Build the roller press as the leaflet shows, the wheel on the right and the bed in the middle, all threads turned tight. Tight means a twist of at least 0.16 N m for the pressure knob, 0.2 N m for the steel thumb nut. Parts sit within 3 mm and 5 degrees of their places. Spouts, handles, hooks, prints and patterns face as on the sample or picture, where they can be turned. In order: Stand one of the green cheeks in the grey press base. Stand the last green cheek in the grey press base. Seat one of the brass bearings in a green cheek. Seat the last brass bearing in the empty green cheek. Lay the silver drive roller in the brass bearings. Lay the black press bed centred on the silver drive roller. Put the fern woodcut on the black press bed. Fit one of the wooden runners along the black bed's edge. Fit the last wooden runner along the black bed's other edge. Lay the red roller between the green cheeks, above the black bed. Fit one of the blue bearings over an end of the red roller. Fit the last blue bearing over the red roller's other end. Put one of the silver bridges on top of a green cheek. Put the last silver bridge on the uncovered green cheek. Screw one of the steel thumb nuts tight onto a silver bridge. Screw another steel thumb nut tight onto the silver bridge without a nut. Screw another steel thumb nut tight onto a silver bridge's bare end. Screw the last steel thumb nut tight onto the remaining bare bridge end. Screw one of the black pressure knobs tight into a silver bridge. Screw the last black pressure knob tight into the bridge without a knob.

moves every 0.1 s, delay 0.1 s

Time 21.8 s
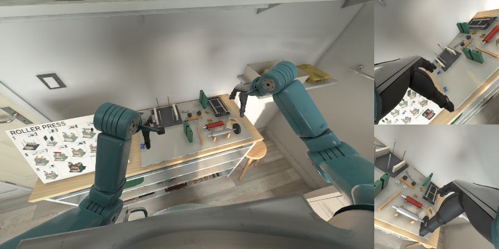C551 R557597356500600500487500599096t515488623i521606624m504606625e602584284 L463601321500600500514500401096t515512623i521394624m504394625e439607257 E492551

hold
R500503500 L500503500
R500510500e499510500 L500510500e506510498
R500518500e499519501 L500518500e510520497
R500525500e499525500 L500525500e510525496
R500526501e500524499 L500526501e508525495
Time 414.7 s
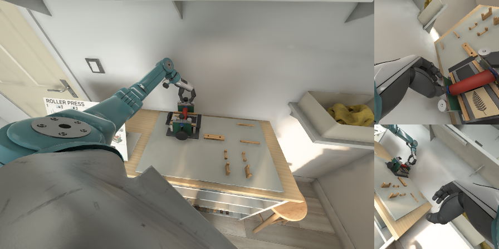C547 R625586260489588545479453586040t515519625i524574626m506574625e610556153 L501612403500600500401500489025t517474624i525435625m506434624e448569340 E541547

L491500522501499500500t492495499
L488501516t493491498
L489500504
L490499491501499500500t500499500i499499500m501499500
L489500486
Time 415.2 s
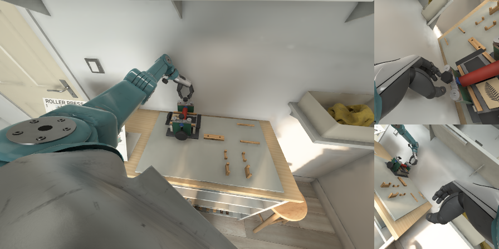C547 R625586260489588545479453586040t515519625i524574626m506574625e610556153 L497612412500600500401500487027t515474624i525432626m505432625e459558343 E541547

L492501484500499500500t500501501i499501499
L501501477499499501500
L510501471499499501500i500510498
L515501483499499500500i500509498
L518501504499498499500i500502500m500505499
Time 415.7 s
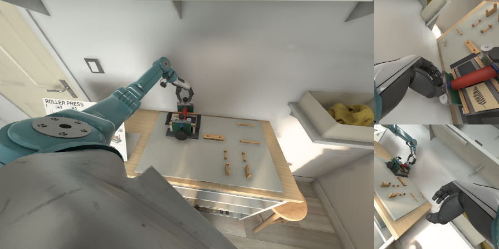C547 R625586260489588545479453586040t515519625i524574626m506574625e610556153 L498612401499600501401499485030t515475625i524432625m506429626e443572338 E541547

L512500522i500499501
L501501529500499500500i500498501m500501500
L490500526501499500500t495496499m500499500
L483501512501499500500t494491498i500499500
L482501495500498500500t497494499
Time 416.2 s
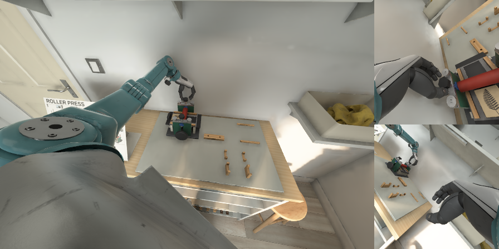C547 R625586260489588545479453586040t515519625i524574626m506574625e610556153 L500612411500600500402500482032t516479625i524432625m506432625e455563342 E541547

L489500478500498500500t500499500
L500500469500498500500
L512500474i500507499
L519501487499499501500i500506499m501506499
L517501510i500501500m500506499
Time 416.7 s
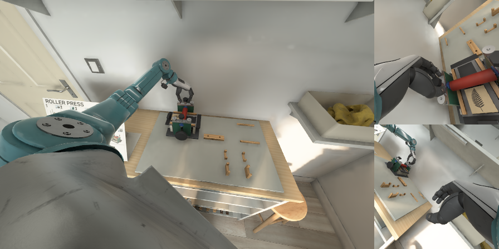C547 R625586260489588545479453586040t515519625i524574626m506574625e610556153 L497612402500600501402500479031t515474624i524430626m506427626e441572337 E541547

L507501528500498500500m500502500
L492500530m500499500
L482500522501498499500t493494499m500499500
L482501501t495493499
L486500481500498500500t499498500
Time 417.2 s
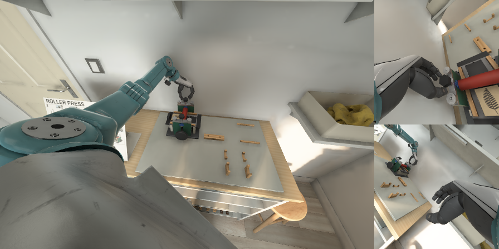C547 R625586260489588545479453586040t515519625i524574626m506574625e610556153 L498612411500600500403500476030t516477625i524431625m506431625e452565341 E541547

L500499470e463519486
L512501470500499501500i500507499e475513489
L519502486499499500500i499507499
L518501508499498500500i500502500m500505499
L506500526500498500500
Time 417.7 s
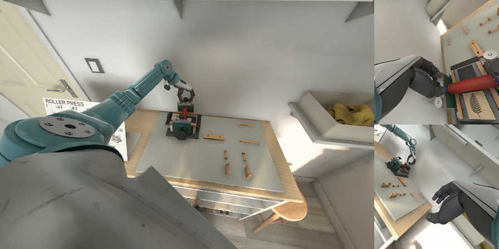C547 R625586260489588545479453586040t515519625i524574626m506574625e610556153 L500612401500600501404500473029t515475625i524432625m506430626e441572337 E541547

L492500532500498500500i500499500
L481500521t494495499m500499500
L480501502500499500500t495492498m500499500
L487500482501498500500t499497499
L501499468501498500500
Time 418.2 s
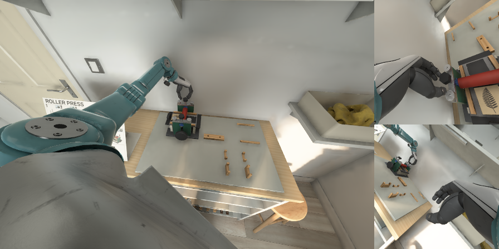C547 R625586260489588545479453586040t515519625i524574626m506574625e610556153 L495612410500600500405500470029t515475624i524431625m506431625e447568340 E541547

L515500471t501501500i500506499
L521501486499499500500i500507499m501505499
L516501510499498500500i500502500m501506499
L505501528499498500500
L491500528i500499500m500501500
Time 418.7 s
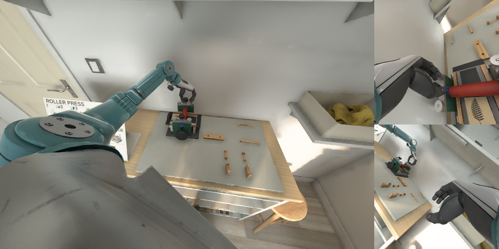C547 R625586260489588545479453586040t515519625i524574626m506574625e610556153 L501612403500600500406500466028t515475624i524432625m507431625e442573337 E541547

L480500521501498500500t493495500m500499500
L481501501t494492499
L488501480501498500500t498497500
L503500470t500499500
L516501471499499500500i500507499
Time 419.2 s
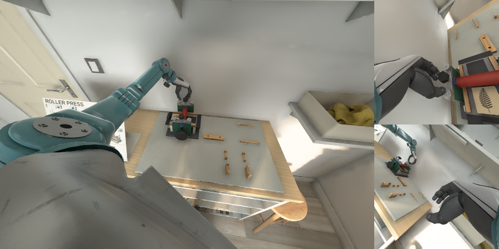C547 R625586260489588545479453586040t515519625i524574626m506574625e610556153 L495612407500600501407500463032t514475624i524425626m507431625e441571337 E541547

L520501489499499500500i500507499m500505499
L517501510499498500500i500502500m500506499
L503500527500498500500m500502500
L490500529i500499500
L488500512501499500500
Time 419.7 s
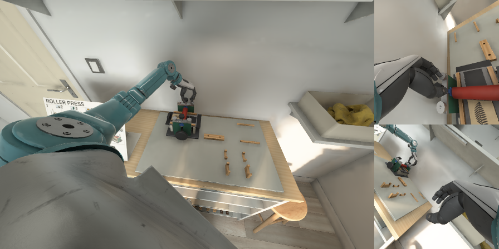C547 R625586260489588545479453586040t515519625i524574626m506574625e610556153 L501612406500600499408500460033t520480625i524432625m506432625e444572338 E541547

L495501491t495492499
L498500486t497493499
Lt499495499
Lt501499500
Lt502501500
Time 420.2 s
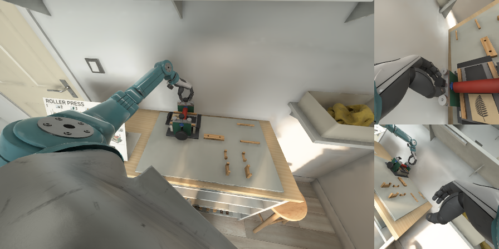C547 R625586260489588545479453586040t515519625i524574626m506574625e610556153 L498612406500600500409500460027t513473624i524431625m507431626e442572337 E541547

Lt502502500
L500500499500501500500t501500500i500505500m500506500
L500500499500502500500
L500500500500503500500i500505500m500501499
L500501500500505500500t501493499m500505498
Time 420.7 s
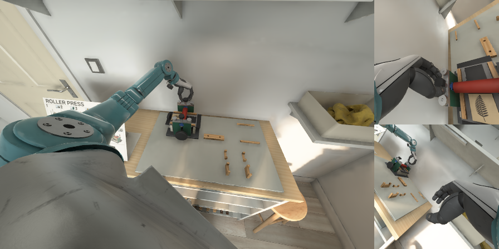C547 R625586260489588545479453586040t515519625i524574626m506574625e610556153 L498612406500600500408500461026t515475624i524434625m507434626e442572337 E541547

L499500500500509500500t502478493i499508497m499511495
L499500500500513500500t502472490i498512495m499514494
L500500500500517500500t502473490i498514495m499515494
L500500500500519501500t501476492i498513496m500513495
L500500499500516500500t501474491i498514496m500514495
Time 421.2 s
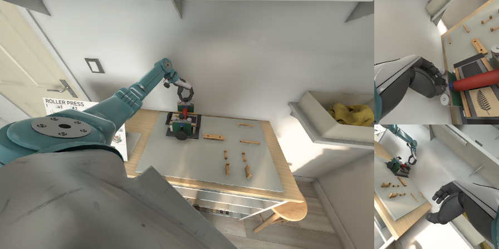C547 R625586260489588545479453586040t515519625i524574626m506574625e610556153 L498613406500600500402500479021t517471624i524435625m506435625e447569339 E541547

L500500499500509500500t500471488i498516494m500515493
Lt500467486i497517494m499516493
Li497518494
Lt500468487i498517494
L500500499500501500500t500469487
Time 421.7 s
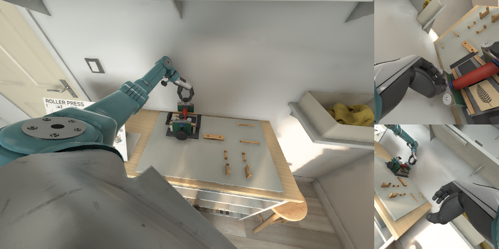C547 R625586260489588545479453586040t515519625i524574626m506574625e610556153 L498613406500600500400500494021t517471624i523435625m505436625e452566341 E541547

L500500500500507500500t499471488i498517494m501515494
L500500499500512500500i498516494m501514494
L500500499500510500500t498472489i498516495
Lt498473489i498515495m500514494
hold
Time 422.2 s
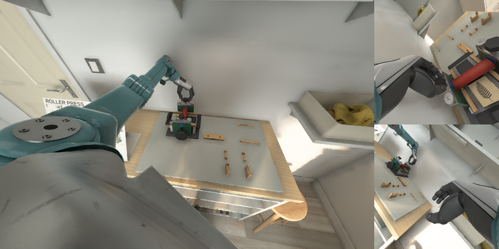C547 R625586260489588545479453586040t515519625i524574626m506574625e610556153 L498613406501600500400501505021t517472624i524435625m506436625e457561343 E541547

Lt497473490m500513495
Lt497474490
L500500499500499501500t498486496i499507498m500507498
L500500499500497501500t501500500i501500500m500501500
Lt500501500i500499500m500499500
L499500499500502500500t500501500i500498500m500498500
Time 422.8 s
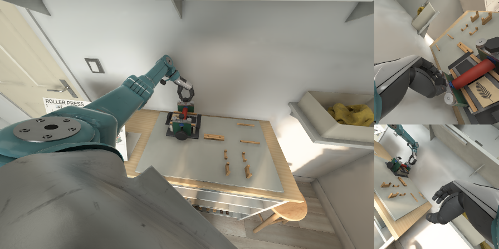C547 R625586260489588545479453586040t515519625i524574626m506574625e610556153 L498612406500600500400500503023t517473624i524434625m506435626e456562342 E541547

L499499499t500501500i500498500m500498500
L500497500500502500500t500502500i500497500m500498500
L500493500t499506500i500495500m500494499
L500489500t498505500i500496500
L499482500t498503500m500497500
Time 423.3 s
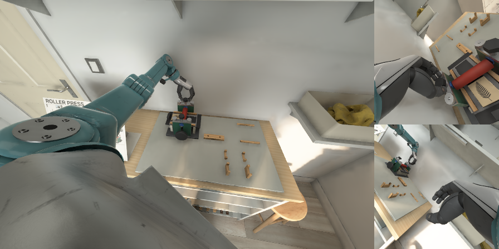C547 R625586260489588545479453586040t515519625i524574626m506574625e610556153 L498611406500600500400500506031t517476624i524430625m506431626e457560343 E541547

L497474498
L494467492
L488463486
L485465482e468502496
L485469483e472498496
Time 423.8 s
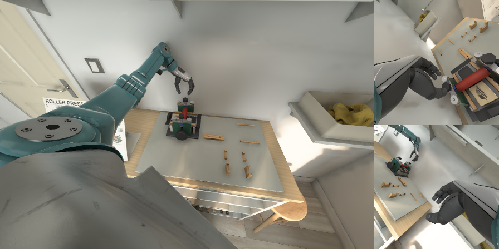C547 R625586260489588545479453586040t515519625i524574626m506574625e610556153 L496597403500600501400500506037t515479624i524427625m506428626e449561342 E541547

L489476487e480497497
L492483491
L496491494
L498496497
hold
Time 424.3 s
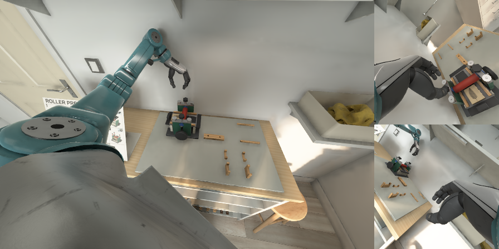C547 R625586260489588545479453586040t515519625i524574626m506574625e610556153 L490585397500600501400500506037t515479624i524427625m506428626e438560341 E541547

hold
hold
hold
hold
hold
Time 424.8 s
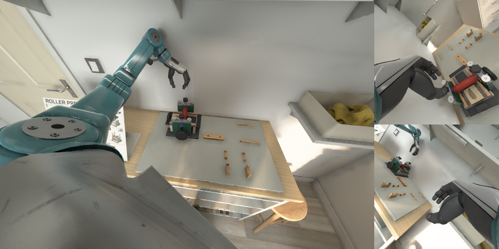C547 R625585260489588545479453586040t515519625i524574626m506574625e610556153 L490585396500600500400500506037t515479624i524427625m506428626e438560341 E541547

hold
hold
hold
hold
hold
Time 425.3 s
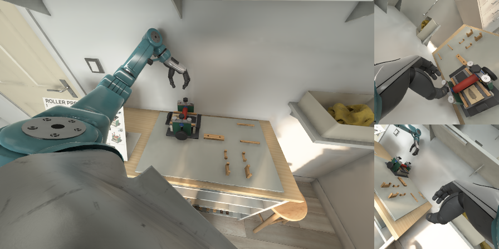C547 R625585260489588545479453586040t515519625i524574626m506574625e610556153 L490585396500600500400500506037t515479624i524427625m506428626e438560341 E541547

done
